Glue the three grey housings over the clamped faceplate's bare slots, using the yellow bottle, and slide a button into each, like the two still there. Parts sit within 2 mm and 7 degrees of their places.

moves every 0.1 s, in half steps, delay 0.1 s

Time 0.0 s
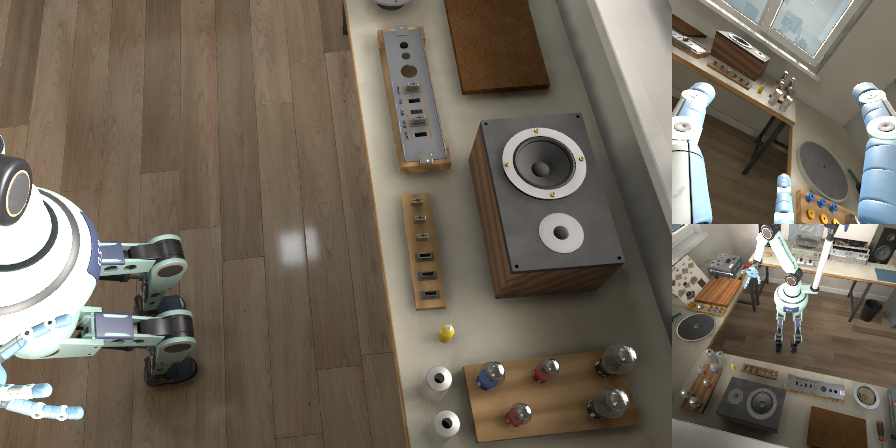C563 R392726308599508514514496401142t500418647i571541647m429541647e350646338

hold
B502501499
B509504498
B517508496
B526512494
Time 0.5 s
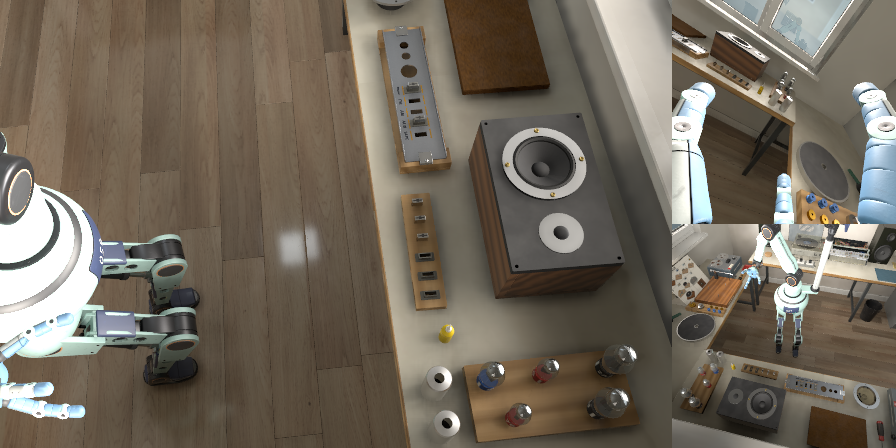C563 R394726309599508514514496401142t500418647i571541647m429541647e351646339

B534515492
B541518490
B548521489
B554524487
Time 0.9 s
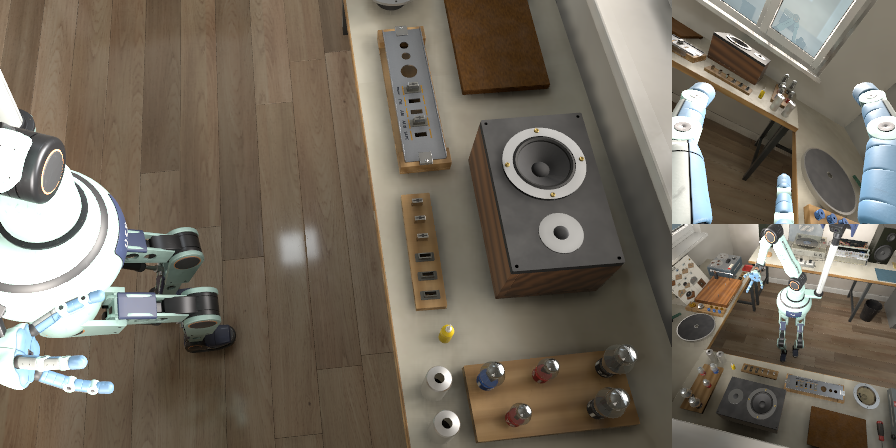C563 R405726319599508511511496401142t500418647i571541647m429541647e362646348

B557526486
B560527486
B563528485
B564528485
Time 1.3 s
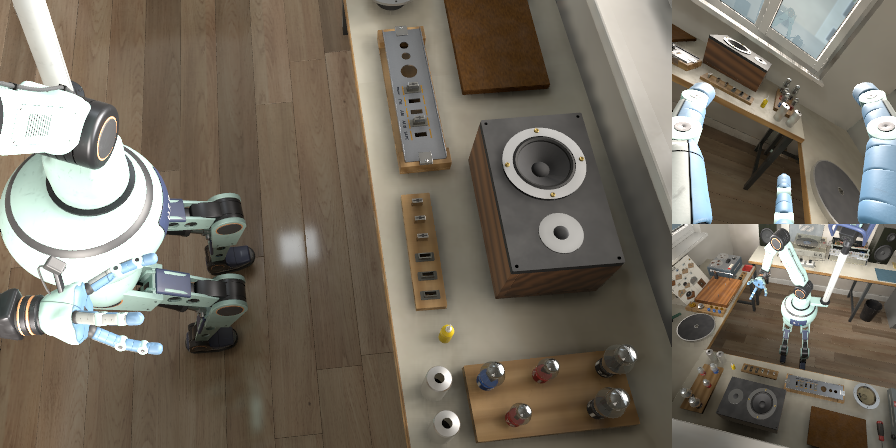C563 R421726332599508508508496400142t500418647i571541647m429541647e381646365

B562527485
B560526485
B557525486
B554524487
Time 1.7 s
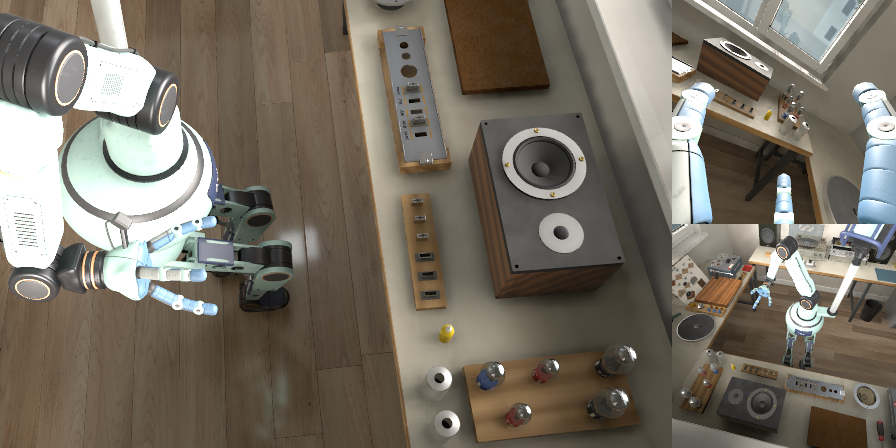C563 R442726348600508503503496400142t500418647i571541647m429541647e403646383

B549522488
B542519490
B536516492
B528513493
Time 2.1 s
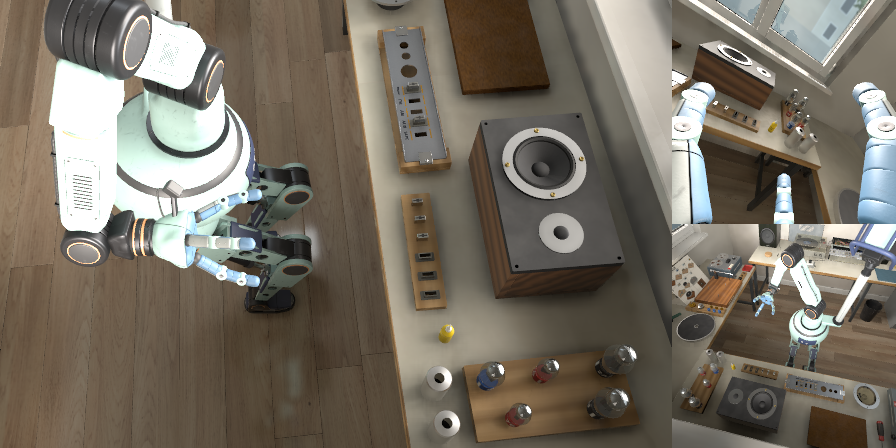C563 R459726360600508499500496400142t500418647i571541647m429541647e421646396

B520509495
B512505497
hold
hold
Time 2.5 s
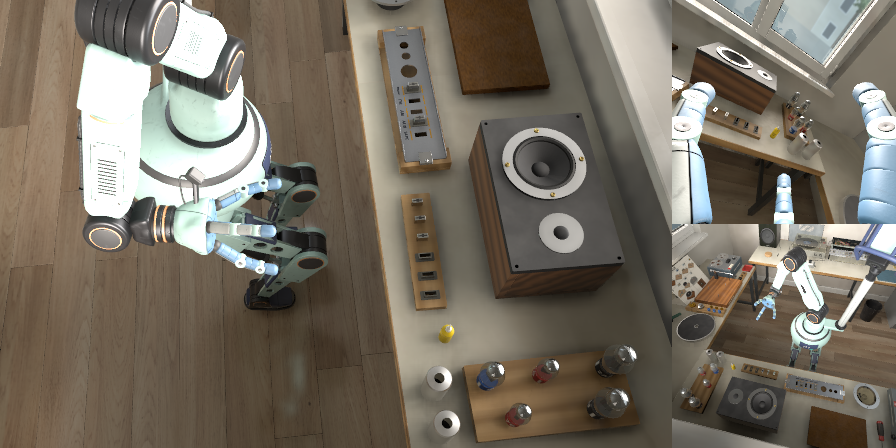C563 R467726365600508498498496400142t500418647i571541647m429541647e430646401

hold
hold
hold
hold
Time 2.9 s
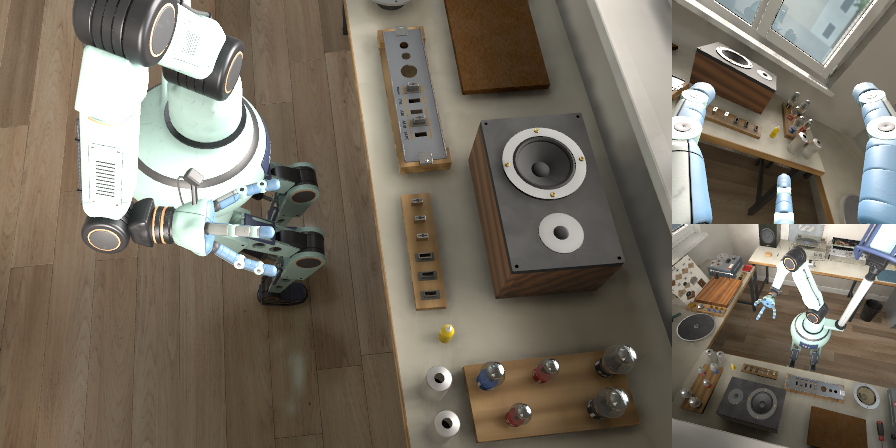C563 R466726365600508498498496400142t500418647i571541647m429541647e430646401

hold
R511512495492494508500t500509500i492495500m508495500
R523526488485486515500t500512500i490494500m510494500
R530532483478482520500t500511500i490495500m510495500
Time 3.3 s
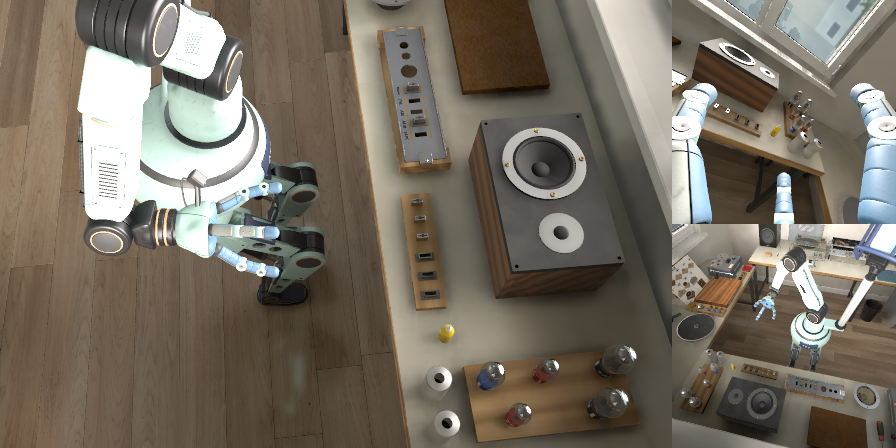C563 R468727364599512501501492400138t500423647i566538647m434538647e430646401

R533536481475480522500t500508499i491495499m509495499
R534536483475478522500t500506500i491495500m509495500
R533534481474478520500t500505500i491494500m509494500
R534532479473478518500t500506500i490494500m510494500
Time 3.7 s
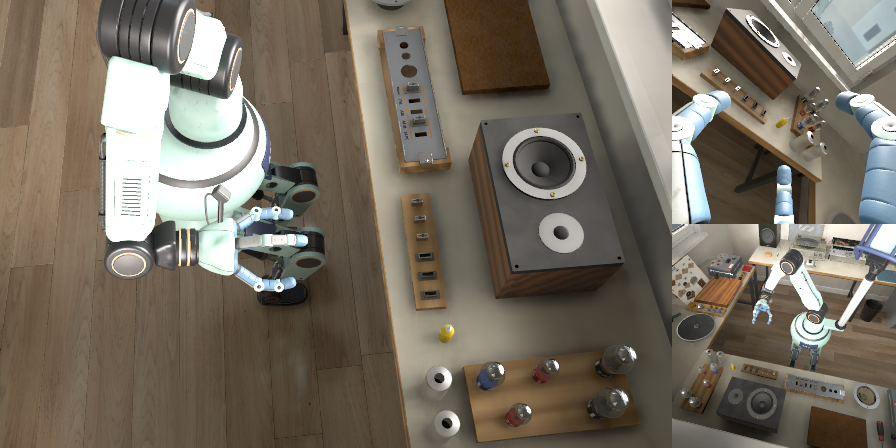C563 R475736361595528512519476405112t500434647i555532647m445532647e436648399

R536532478473480518500t500507500i490494500m510494500
R537530480473480518500t500508500i490495500m510495500
R537526480470478517500t500508500i490494500m510494500
R536524478470478515500t500508500i490494500m510494500
